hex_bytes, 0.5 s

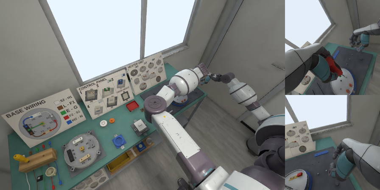R 571 898 909, -64 77 -4, -6 0 100, 6, tips 24 40 133, 27 77 135, 9 55 93. L 424 791 793, 1 100 0, 5 0 -100, 36, tips 22 -28 153, 30 -84 155, 7 -84 154. Base. Camera 1034, 3 78 63, 100 -3 0

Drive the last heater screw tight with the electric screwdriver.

800800800800800800F3B80080080080080080080080080080B80B80F8007ED814D2B8008008007F27FF802800800800800800800
